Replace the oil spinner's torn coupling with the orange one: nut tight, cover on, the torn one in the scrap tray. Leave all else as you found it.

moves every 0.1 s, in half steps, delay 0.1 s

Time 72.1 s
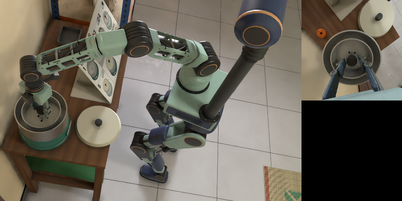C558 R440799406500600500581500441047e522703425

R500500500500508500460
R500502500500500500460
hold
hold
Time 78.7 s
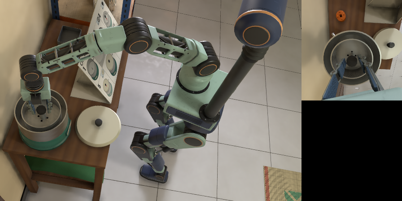C558 R440799406500600500600500508047e521702428

R500500500500610500500
R500500500501588502500
R500500500500560500460
R500500500500532500460
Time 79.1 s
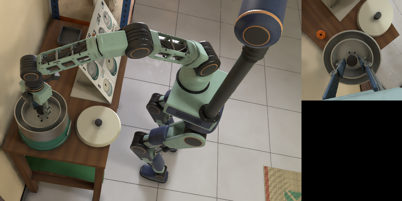C558 R440798405500600500579500439047e522702423

R500502500500510500460
R498500501500502500463
hold
hold
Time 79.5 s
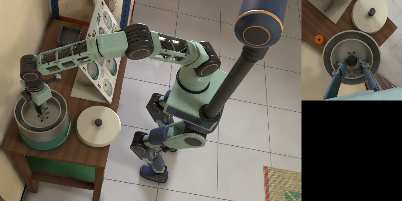C558 R440798406500600500573500431036e522703422

R498500501500496500500
R498500501500470500500
R498500501500440500500
R498500501500414500500
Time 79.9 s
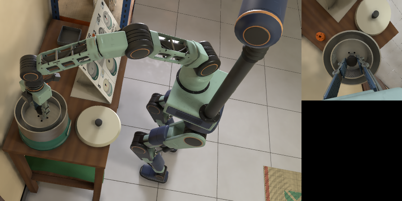C558 R440798406500600500583500444036e522703423

R500500500500398500500
R500500500500390500500
R500500500500388500500e490500531
R500500500499388498500
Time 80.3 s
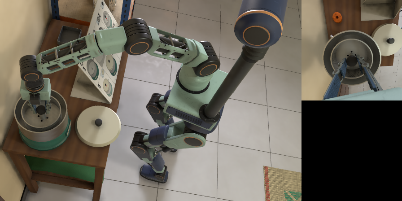C558 R440798406500600500598500519036e521702427

R500500500499388498500
R500500500499388498500
R500500500499388498500
R500500500499386498500
